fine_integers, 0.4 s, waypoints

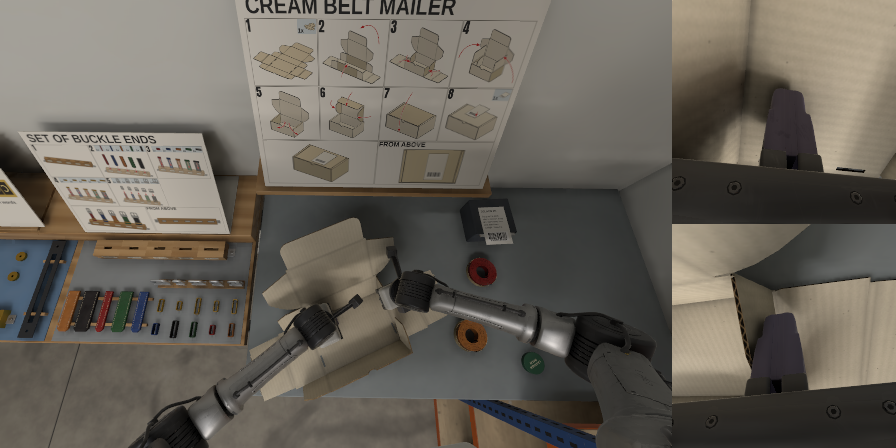R 317 -167 61, 16 14 -98, 27 -96 -9, 0. L 261 0 18, 5 -19 -98, -96 -26 0, 0. Base. Head -8 69. Camera 215 -8 887, 36 -5 -93, -14 -99 0
31725,-16679,6112,-29887,-4071,-2700,0,26072,-2,1825,23922,-18240,2434,0,0,0,0,-1398,11999

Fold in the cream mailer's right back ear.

29935,-12546,3821,-30770,-4093,-2775,0,26049,15,1157,23906,-18205,2500,0,-4,7,2,-1396,12000
